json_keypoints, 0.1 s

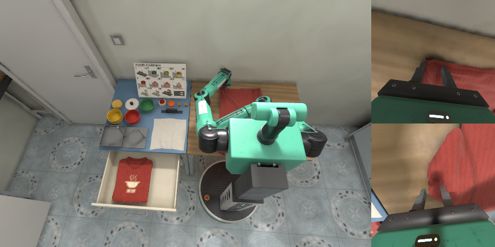R 263 216 199, 0 0 -100, 0 -100 0, 38. L 756 109 200, 6 0 -100, 1 -100 0, 44. Base. Camera -315 304 1625, 45 7 -89, 6 -100 -5
{"right": {"points": [263.1, 216.4, 318.6, 263.1, 245.2, 198.5, 263.1, 187.1, 198.6]}, "left": {"points": [748.8, 109.3, 319.8, 756.0, 77.2, 200.1, 755.5, 140.9, 199.9]}, "base": [0.0, 0.0, 0.000]}

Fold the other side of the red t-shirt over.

{"right": {"points": [262.9, 217.1, 317.8, 262.9, 246.1, 197.8, 262.9, 188.0, 197.8]}, "left": {"points": [748.8, 109.5, 319.9, 756.0, 77.4, 200.2, 755.6, 141.1, 200.0]}}
